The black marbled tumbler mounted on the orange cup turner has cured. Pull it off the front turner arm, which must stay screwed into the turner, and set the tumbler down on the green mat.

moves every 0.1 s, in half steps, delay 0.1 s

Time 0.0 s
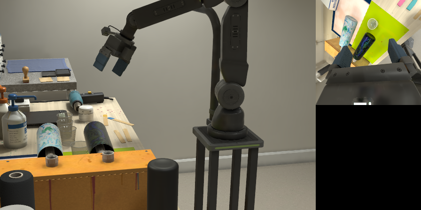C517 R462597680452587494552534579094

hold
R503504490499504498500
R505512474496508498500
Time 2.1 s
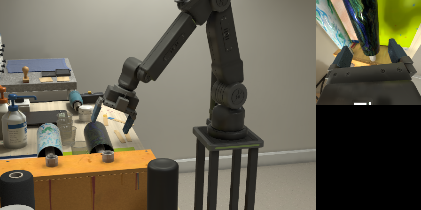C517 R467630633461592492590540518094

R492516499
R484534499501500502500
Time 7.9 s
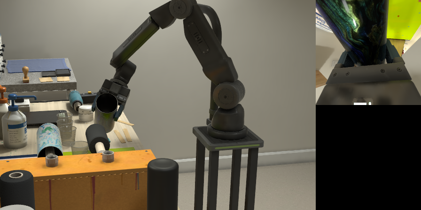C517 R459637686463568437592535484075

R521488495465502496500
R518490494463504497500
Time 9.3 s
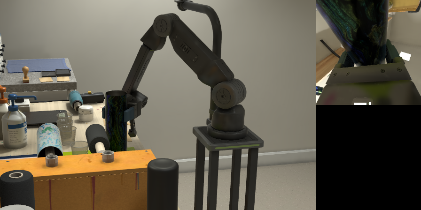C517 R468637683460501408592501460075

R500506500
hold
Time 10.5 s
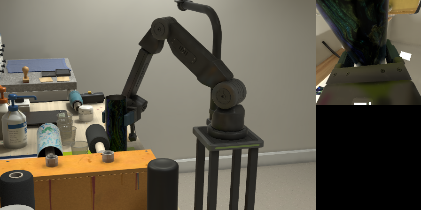C517 R468640683460501408592500460075

hold
hold
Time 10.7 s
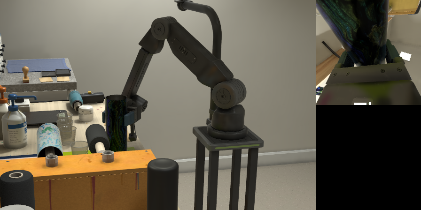C517 R468640683460501408592500460075

hold
R500500500500500500520
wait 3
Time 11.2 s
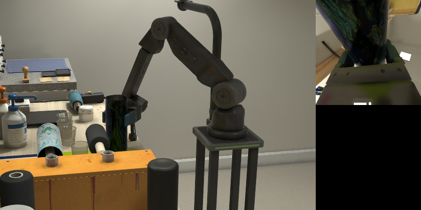C517 R468640683460501408592500460075

hold
hold
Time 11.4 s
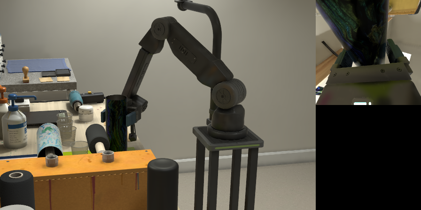C517 R468640683460501408592500460091

R502498503
R509494518
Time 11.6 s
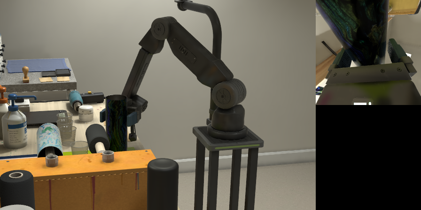C517 R468640683460501408592500460094

R515488536502500499500
R520478547509500496500
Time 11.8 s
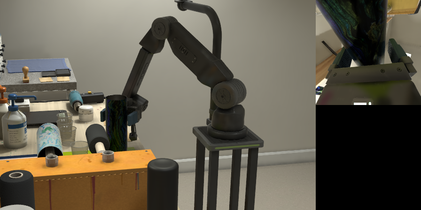C517 R468640684460501408592500460094

R523470551520500493500
R520466547529500489500
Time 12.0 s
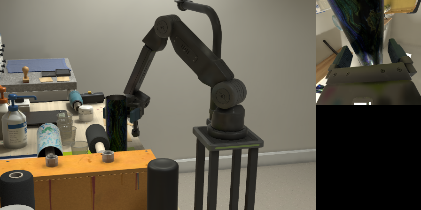C517 R471637689460504408592500460094

R516466538532500486500
R514464532532500486500
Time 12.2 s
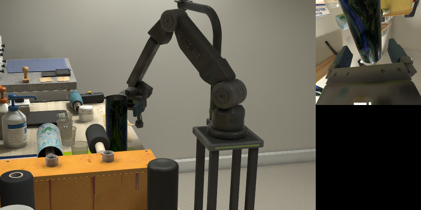C517 R473634694460515409592500460094

R513462528532500486500
R509460523532500486500
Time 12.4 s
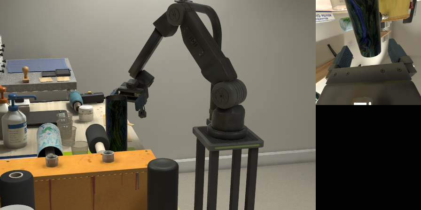C517 R474630698461527412592500460094

R509462518528500487500
R505468514520500490500
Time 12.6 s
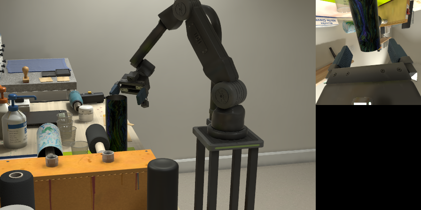C517 R476626701463540416592500460094

R504476509514500495500
R501486504
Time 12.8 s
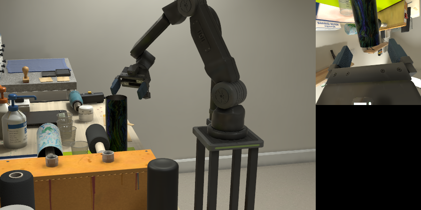C517 R476622702465548420592500460094

R500496500
hold
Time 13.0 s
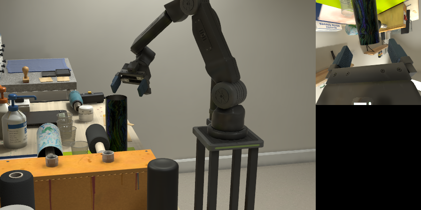C517 R477620703465551421592500460094

hold
hold
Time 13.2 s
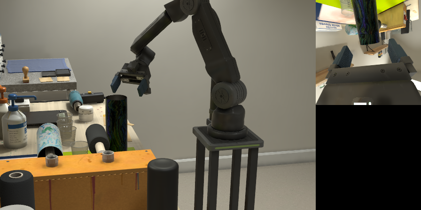C517 R476620703465550421592500460094

hold
hold
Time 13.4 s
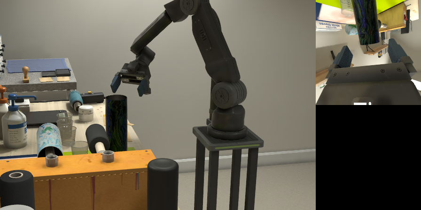C517 R476620703465550421592500460094

hold
hold
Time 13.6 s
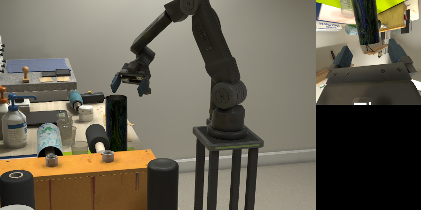C517 R476620703465550421592500460094

hold
hold
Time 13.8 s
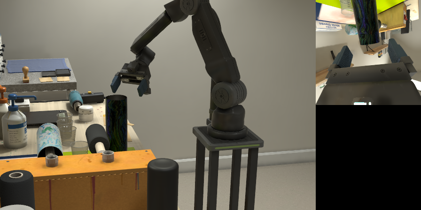C517 R476620703465550421592500460094

done
